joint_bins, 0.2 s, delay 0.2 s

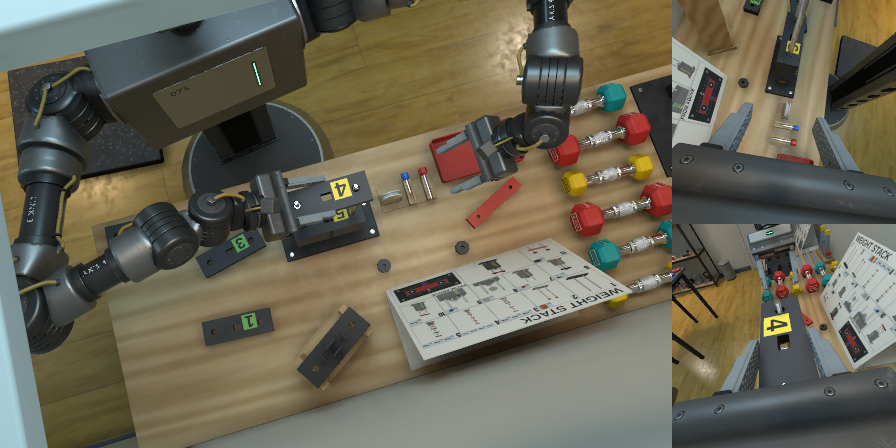R joints 105 26 -89 131 -27 -14 -66, 405 90 348, 14 91 -40, 99 -15 0, 56. L joints 133 65 -124 106 -63 52 -136, 445 343 286, -10 -64 -76, -99 15 0, 72. Torso joints 696. Base. Camera 620 11 1311, -16 8 -98, 42 91 0

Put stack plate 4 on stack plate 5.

121 128 126 129 130 123 121 106 128 128 128 128 128 128 128 167 128 128 128 128
